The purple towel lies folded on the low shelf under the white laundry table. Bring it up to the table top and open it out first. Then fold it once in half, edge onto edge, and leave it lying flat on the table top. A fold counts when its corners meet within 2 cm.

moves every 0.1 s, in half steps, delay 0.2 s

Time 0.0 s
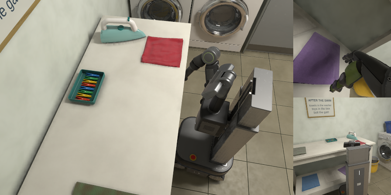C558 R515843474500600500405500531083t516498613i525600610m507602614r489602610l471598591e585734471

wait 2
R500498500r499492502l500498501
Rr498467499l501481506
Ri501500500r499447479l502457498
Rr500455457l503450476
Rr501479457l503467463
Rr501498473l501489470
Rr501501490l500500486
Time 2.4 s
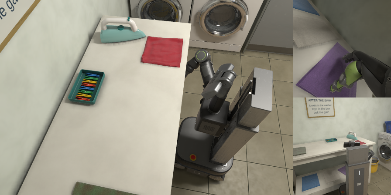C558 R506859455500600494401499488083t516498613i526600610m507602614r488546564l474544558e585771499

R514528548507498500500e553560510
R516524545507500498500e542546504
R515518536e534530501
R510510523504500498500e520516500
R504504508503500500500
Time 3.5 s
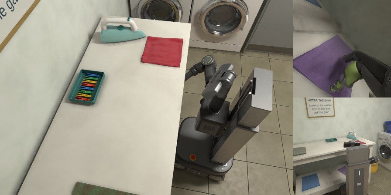C558 R509867469500600500401500486083t516498613i526600610m507602614r488546564l474544558e598786501

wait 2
R498510499t500505500i500496501m500495500
R498522499t500511500i500491503m500489500
R500530497t500512500i500491503m500488500
R498530499t500511500i500493502m500488500
R498530499t500509500i500491502m500495500
R498530499t500503500i500495501m500495500
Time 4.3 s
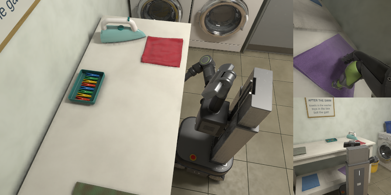C558 R509873469500600500401500486064t516510614i526590612m506589614r488546564l474544558e593785501

R498528499t500503500i500496501
R498528499t500501500i499500500m500498500
R500528500t501511499i499495501m500495500r500500498l500500499
R500526500t500501500i500501500m500499500r500500499l500499500
R500524500t500508499i500495501m500495500r500500499l500500499
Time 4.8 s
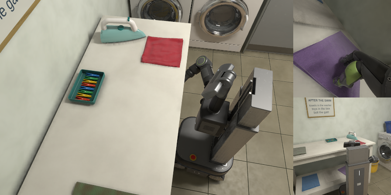C558 R508880469500600500401500486054t516515614i525585613m506585614r488546564l474544558e589786501

R500524500t499496500i500501500m500502500r500500501l500500501
R500514500
hold
Rt500497500
hold
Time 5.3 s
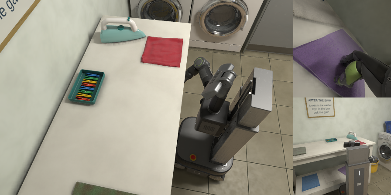C558 R508885469500600500401500486050t516518613i525584614m506583614r488546564l474544558e586789501

Rt500498500m501501500
R500500500
R500504500m501502500
hold
hold
R500502500t501498500m500502500
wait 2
R501504498t500499501
hold
Ri501500500
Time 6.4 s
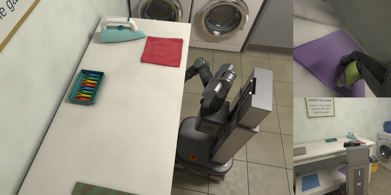C558 R508886469500600500401500486052t517516613i525584614m507584614r488546564l474544558e585789501

hold
Rt500499500m500503500
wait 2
Rt500505500i500495501m500496501
hold
Rt500506499m500495500
Rt500506499m500494499
hold
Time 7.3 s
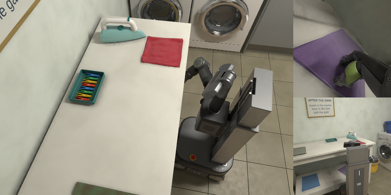C558 R508886469500600500401500486047t516518614i526580614m507581615r488546564l474544558e585789501

Rt500504500i500502500m500495500
Ri500503500m500496500
Rt500504500m500496500
Rt500505500m500495500
Rm500495500
Rt501505500m500495500
Rt501505500m500494500
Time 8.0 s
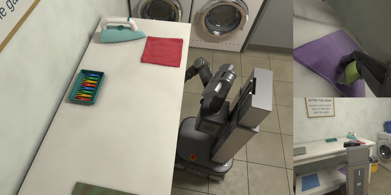C558 R508886468500600500401500486039t516524613i526582614m507576615r488546564l474544558e585789501

Rt501505500m500494500
Rt500505500m500493500
Rt500506500m499492499
Rt500506500m499491499
Rt500507499m499496499
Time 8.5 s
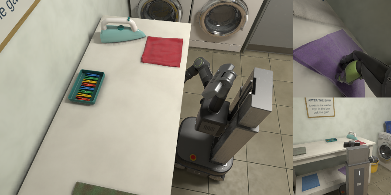C558 R508886468500600500401500486033t516528614i526582614m507572615r488546564l474544558e585789501

hold
Rt502515495i499493500m500490497r500500499l500500499
Rt504526489i499487500m499484494r500500497l501500498
Rt505533483i499483499m499480492
Rt504526486l501500498
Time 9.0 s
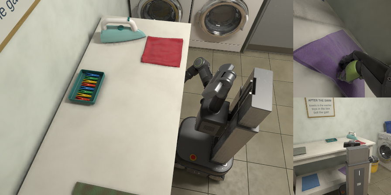C558 R508885468500600500401500486020t516537612i525579614m507568615r488546563l474544558e585789501

Rt504522488i499490498m499482492r500500498l500500498
Rt504522488m499481492r500500498l500500498
Ri499490498r500500498l500500498
Rr500500498l500500498
R503506500t503523487m495481492r500500498
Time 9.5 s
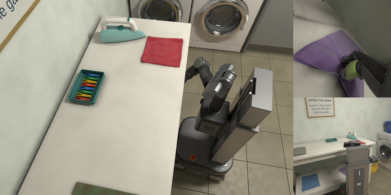C558 R508885469499600500401499486006t518546610i525570613m510566614r488546560l475544555e586789501

Rr500500498l500500498
Rr500500498
hold
Rr500501499l500501499
Rr500501499
hold
Rr500501499
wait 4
R500492500
R496476499
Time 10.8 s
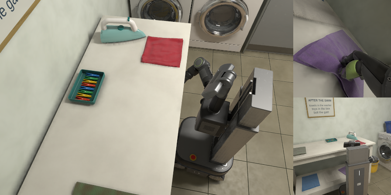C558 R508885469499600500401499486006t518546610i525569613m510566615r488548555l474545551e586789501

R491462498
R492456497
R491458498
R492464497e510490500
R496478499
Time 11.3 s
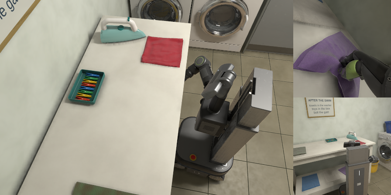C558 R507878468500600500401500486005t518546610i525570613m510566615r488548555l474545551e587784501

hold
hold
hold
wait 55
R510488510501506498500
R520476523501514496500
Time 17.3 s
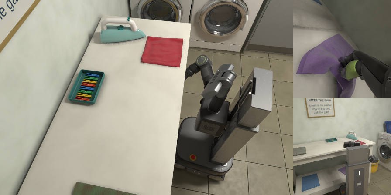C558 R506874468500600500401500486005t518546610i525570613m510566615r488548555l474545551e588784501

R535464537502522491500m495480492
R546456542500528487500
R554450541496530485500i499490498
R564448538495528484500t504524486m496480491e601574466
R572448534492526481500t505525486e590566458
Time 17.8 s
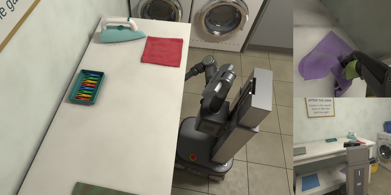C558 R514866476506600499400507503006t517545610i525569613m509565615r488548555l474545551e608792499

R580448530489524479500e579558452
R584450521484522478500t505526485i499490498e562546452
R586452515483520477500t505527485m495479491
R587454511480518477500i499490498
R587454511478516476500i499490498
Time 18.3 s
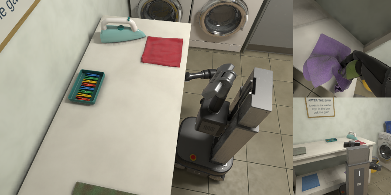C558 R534853483521597485406524523006t516544611i525568613m510564615r488548555l474545551e628806487

R588456509478516476500t506529484i499489498m497479490
R588456509478518476500m498478490
R587456508480516477500t507530484e530500470
R588454509478516476500t507532483i499489497m497477490e535474477
R587456508479516479500t508533483i499489497e537452478
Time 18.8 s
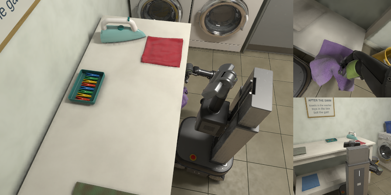C558 R557842485534587463416545530005t514543612i525566613m507563616r488548555l474545551e637810477

R581460509479516479500e536442479
R565466507483512482500m497477489e528448483
R544476505490508487500t508534482e518458489
R523486503494504491500i498489497e512474494
hold
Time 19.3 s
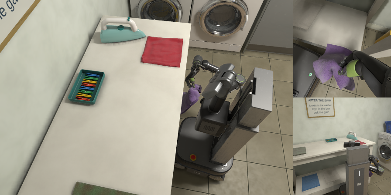C558 R577832486541573445428563530005t514543613i526565613m508563616r488548555l474545551e645799471

hold
hold
hold
hold
hold
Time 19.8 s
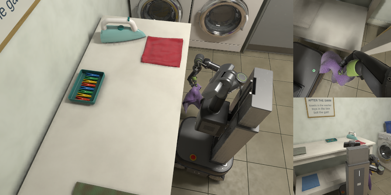C558 R579831486542571444430565530004t514543613i525565613m508563616r488548555l474545551e645797471

hold
hold
hold
hold
R498494499
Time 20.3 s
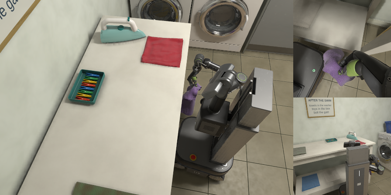C558 R579831486542571444430565530004t514543613i525565613m508563616r488548555l474545551e645797471

R498488499e500490500
R500482500e500482500
R500476500e501474498
R500470500e500470500
R498462499e500462500
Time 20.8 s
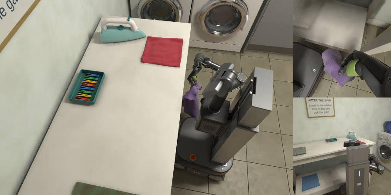C558 R578829486542571444430565530004t514543613i525565613m508563616r488548555l474545551e645795471

R498456499e500456500
R498450499e500450500
R500446500e500450500
R500440500e499452502
R498440499e499452502
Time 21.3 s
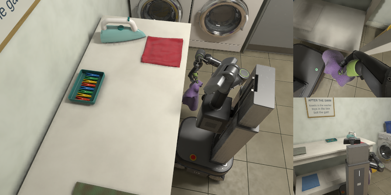C558 R579817486542571444430565530004t514543613i525565613m508563616r488548555l474545551e645783471

R498448499e500452500
R498452499e500452500
R498450499e500452500
R498450499e500452500
R498452499e500452500
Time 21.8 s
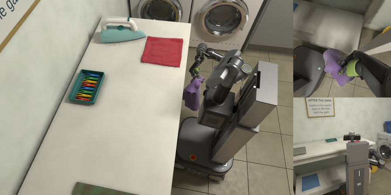C558 R579803486542571444430565530004t514543613i525565613m508563616r488548555l474545551e645770472

R498452499e500452500
R500450500e500452500
R500450500e500452500
R498450499e500452500
R498452499e501452498
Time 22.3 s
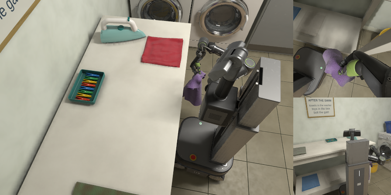C558 R579791486542571444430565530004t514543613i525565613m508563616r488548555l474545551e645758472

R498452499e500452500
R498452499e500452500
R498450499e500452500
R498450499e500452500
R498454499e501452498
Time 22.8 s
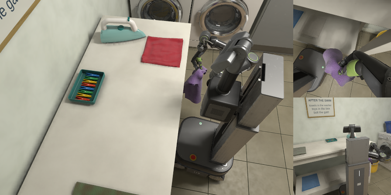C558 R579778486542571444430565530004t514543613i525565613m508563616r488548555l474545551e645745472

R498454499e501452498
R498452499e500452500
R498452499e500452500
R498448499e500452500
R498450499e500452500
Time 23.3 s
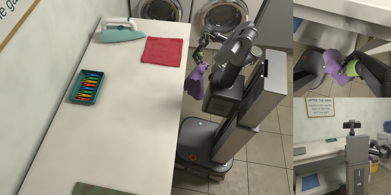C558 R579766486542571444430565530004t514543613i525565613m508563616r488548555l474545551e645733472

R498450499e500452500
R498454499e501452498
R500452500e501452498
R498450499e500454500
R498450499e500452500
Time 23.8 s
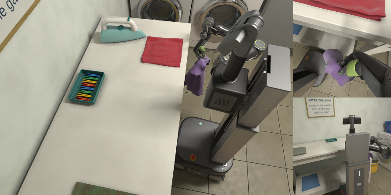C558 R579753486542571444430565530004t514543613i525565613m508563616r488548555l474545551e645720472

R498452499e500452500
R498450499e500452500
R498450499e500452500
R498454499e501452498
R498460499e502452497
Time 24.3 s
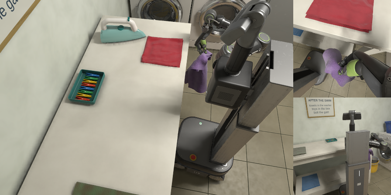C558 R579742486542571444430565530004t514543613i525565613m508563616r488548555l474545551e645710472

R498466499e502456497
R498472499e500468500
R498480499e504478498
R498486499e503486500
Re499496502
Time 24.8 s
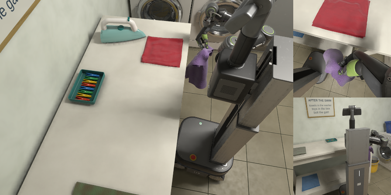C558 R579732486542571444430565530004t514543613i525565613m508563616r488548555l474545551e645698471

hold
hold
hold
hold
hold
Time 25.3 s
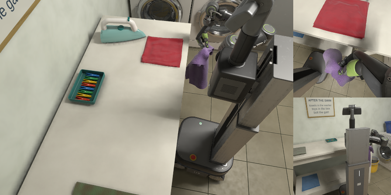C558 R579731486542571444430565530004t514543613i525565613m508563616r488548555l474545551e645697471

hold
hold
hold
hold
hold
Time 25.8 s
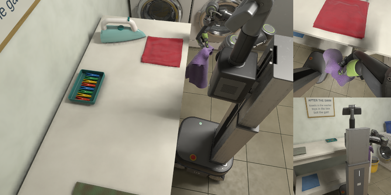C558 R579731487542571444430565530004t514543613i525565613m508563616r488548555l474545551e645697471

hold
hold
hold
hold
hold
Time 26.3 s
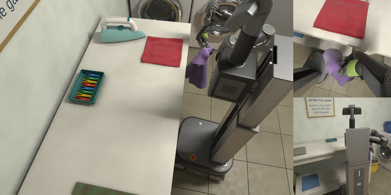C558 R579731486542571444430565530004t514543613i525565613m508563616r488548555l474545551e645697471

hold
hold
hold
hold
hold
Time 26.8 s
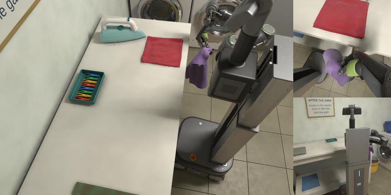C558 R579731486542571444430565530004t514543613i525565613m508563616r488548555l474545551e645697471

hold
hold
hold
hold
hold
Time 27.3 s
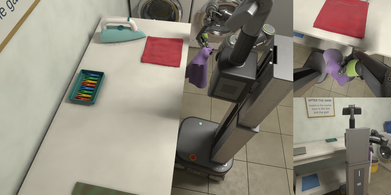C558 R579731486542571444430565530004t514543613i525565613m508563616r488548555l474545551e645697471

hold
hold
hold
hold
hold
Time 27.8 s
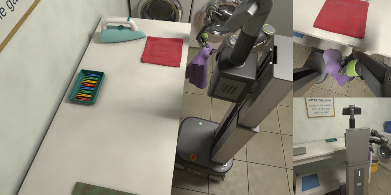C558 R579731486542571444430565530004t514543613i525565613m508563616r488548555l474545551e645697471

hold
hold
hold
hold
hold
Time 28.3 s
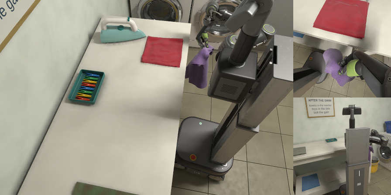C558 R579731486542571444430565530004t514543613i525565613m508563616r488548555l474545551e645697471

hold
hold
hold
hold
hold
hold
